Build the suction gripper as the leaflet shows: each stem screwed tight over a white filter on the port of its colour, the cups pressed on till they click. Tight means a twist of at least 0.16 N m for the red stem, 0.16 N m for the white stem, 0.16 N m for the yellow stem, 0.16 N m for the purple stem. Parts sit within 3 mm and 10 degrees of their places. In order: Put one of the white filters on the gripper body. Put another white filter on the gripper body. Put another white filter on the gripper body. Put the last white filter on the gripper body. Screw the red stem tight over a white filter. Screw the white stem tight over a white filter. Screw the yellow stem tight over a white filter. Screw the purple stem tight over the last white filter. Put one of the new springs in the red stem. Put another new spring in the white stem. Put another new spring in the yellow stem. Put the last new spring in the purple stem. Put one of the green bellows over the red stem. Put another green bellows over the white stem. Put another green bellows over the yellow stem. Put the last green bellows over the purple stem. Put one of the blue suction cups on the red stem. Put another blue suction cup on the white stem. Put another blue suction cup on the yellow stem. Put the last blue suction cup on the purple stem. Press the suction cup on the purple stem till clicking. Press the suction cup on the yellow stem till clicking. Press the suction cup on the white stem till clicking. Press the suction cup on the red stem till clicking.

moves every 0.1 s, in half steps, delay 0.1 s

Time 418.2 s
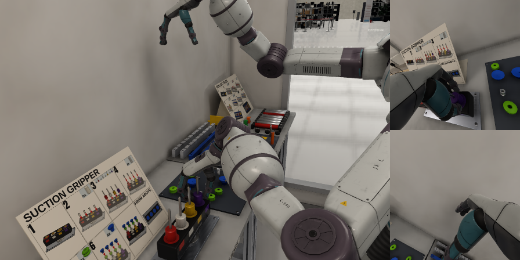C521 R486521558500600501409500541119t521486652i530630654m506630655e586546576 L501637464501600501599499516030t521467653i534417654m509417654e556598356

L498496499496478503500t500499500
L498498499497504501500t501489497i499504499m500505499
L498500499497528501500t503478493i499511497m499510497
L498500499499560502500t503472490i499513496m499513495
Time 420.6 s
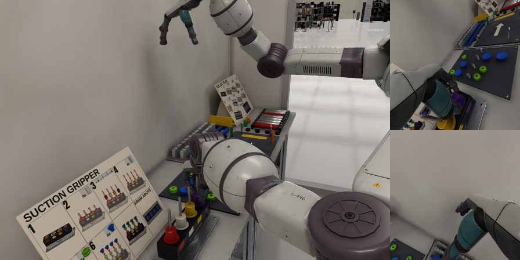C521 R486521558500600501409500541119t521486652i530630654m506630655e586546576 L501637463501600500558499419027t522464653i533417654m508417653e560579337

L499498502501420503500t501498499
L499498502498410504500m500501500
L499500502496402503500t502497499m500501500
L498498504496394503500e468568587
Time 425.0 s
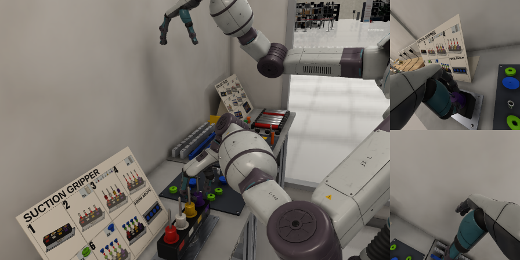C521 R486521557500600501409500541119t521486652i530630654m506630655e586546576 L501637464500600500593500536022t520462652i534419654m508421653e552598362

L496498500500538500500t505474492
L496498498502570501500
L496500498502596501500e530432403
L498500499504604500500
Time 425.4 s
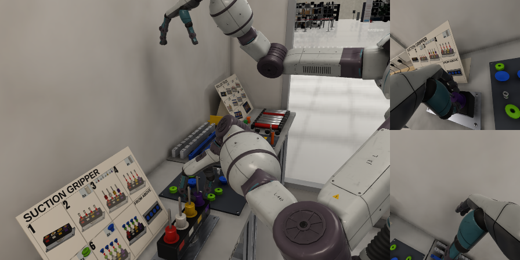C521 R486521557500600501409500540119t521486652i530630654m506630655e586546576 L501637464500600498600500500021t521462653i534419654m508422653e555590349

L498500499504602500500
L497500501504592500500
L499500502504582500500
L499500502505576498500e500454478
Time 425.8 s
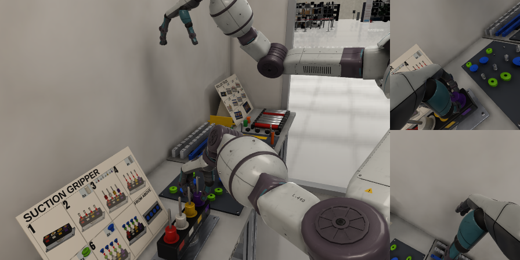C521 R486521557500600501409500541119t521486652i530630654m506630655e586546576 L501637463499600498576499435021t521462653i534419654m508422653e560579338

L499500502505572498500
L501500503503570499500
L501500503503568499500
L503500504503568499500t503485495i499509497m500505498
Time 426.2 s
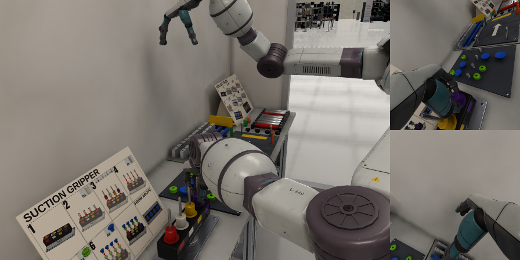C521 R486521557500600501409500541119t521486652i530630654m506630655e586547576 L501637463499600499539500408021t521462653i534419654m508421653e558574337

L503498504501568498500t501497500i500502500m500501500
L503498504501550498500t500501500i500499500m500499500
L503498504501504498500
L504500502498460499500t500499500i500498500m500499500e512484479
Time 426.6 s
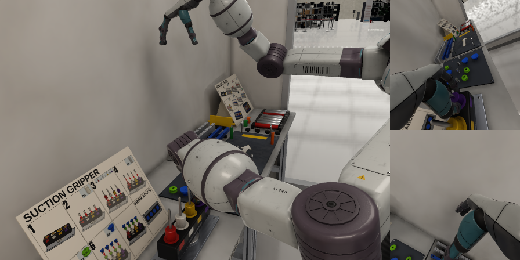C521 R486521558500600501409500541119t521486652i530630654m506630655e586546576 L500637464499600501495501400025t521465653i534418654m508421653e555576342

L503500499498438499500t500499499i500498500m500499500
L503500499500432500500m500498500
L503504499499430502500t502499499i500501500e519508480
L500502500499430502500
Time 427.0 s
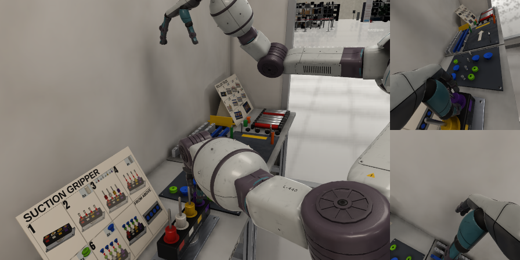C521 R486521557500600501409500541119t521486652i530630654m506630655e586546576 L501637464501600500537500407028t520465653i534416654m508418653e558574337

L500500500499428502500
L497496501499428502500
L500498500498422504500t500499500m500501500
L498498499498414504500m500502500
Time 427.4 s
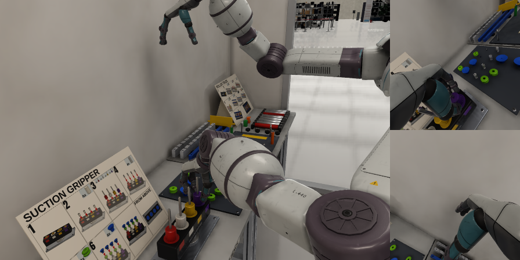C521 R486520558500600501409500541119t521486652i530630654m506630655e586546576 L501638464501600500573499432027t521465652i534418654m508418653e559577337

L497498501498404504500
L496498503496394503500e468564584
L498498504496398503500t500502501i500499500m501500501
L499498502496418503500t501499500i499501500m501499501
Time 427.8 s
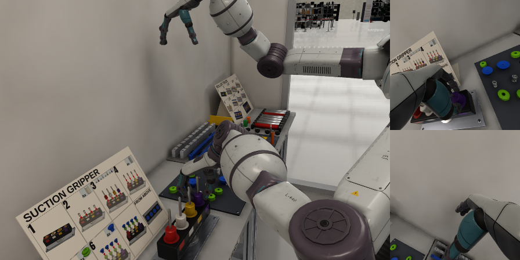C521 R486521557500600501409500541119t521486652i530630654m506630655e586546576 L501638464501600501600499492026t521465652i534417654m508419653e555588348

L500500500495444502500t502487497i499506499m501504499
L498498499495470502500t503476493i498512497m500510496
L496496498496494503500t503473491i498514496m499512495
L498496499498518504500
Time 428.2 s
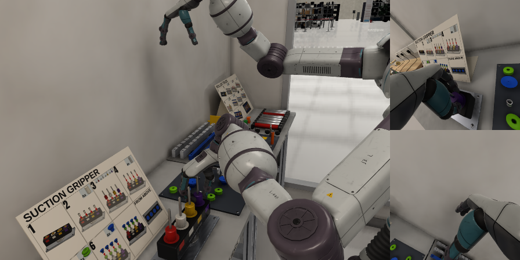C521 R486521558500600501409500541119t521486652i530630654m506630655e586546576 L501638464501600500594499535022t521463652i533420654m509420654e552597361

L496496498499546502500t503474491m500511495e509464451
L496496498502578501500m500511496
L497498496502600501500
L499496497504604500500e532430411
